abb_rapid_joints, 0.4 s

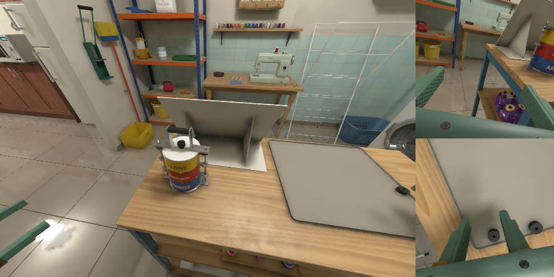R joints 131 61 -124 75 -99 99 -115, 561 -462 108, 0 11 -99, 100 5 0, 42. L joints -42 4 69 118 -63 72 -107, 222 503 76, 99 -15 -7, -15 -99 -2, 110. Torso joints 202. Base. Head 18 38. Camera 211 26 446, 75 24 -62, 30 -95 0
T_ROB_R: MoveAbsJ [131.3,60.8,-124.3,74.7,-99.2,99.2,-115.0], vmax, fine, tool0;
T_ROB_R: g_MoveTo 41.9;
T_ROB_L: MoveAbsJ [-42.0,4.1,69.3,117.9,-62.6,71.9,-107.0], vmax, fine, tool0;
T_ROB_L: g_MoveTo 110.0;
Set_torso [201.7];
Set_base [0.0,0.0,0.0];
Set_head [17.5,38.3];

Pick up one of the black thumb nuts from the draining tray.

T_ROB_R: MoveAbsJ [127.8,59.9,-125.3,63.6,-102.6,97.8,-123.5], vmax, fine, tool0;
Set_base [0.1,-0.2,0.0];
